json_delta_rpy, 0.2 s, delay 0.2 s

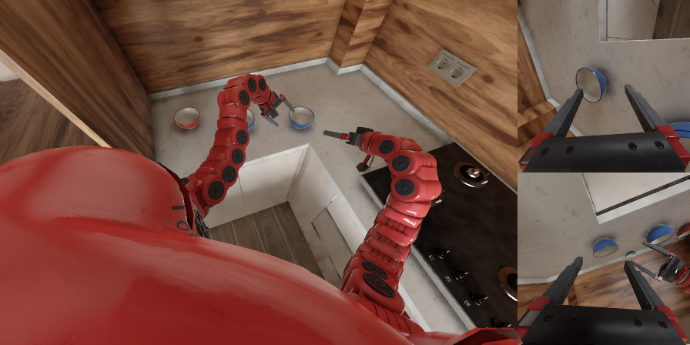R 700 -38 161, 54 60 -59, -48 80 36, 80. L 746 188 125, 46 -40 -79, -61 50 -62, 80. Camera 146 29 683, 46 22 -86, 42 -91 0

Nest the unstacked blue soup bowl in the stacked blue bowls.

{"right": {"position": {"x": 0.0, "y": 0.1, "z": 0.0}}, "left": {"position": {"x": 15.3, "y": -1.3, "z": -6.6}, "rotation": {"roll": 7.7, "pitch": -0.7, "yaw": -2.8}, "grip": 0.42}}
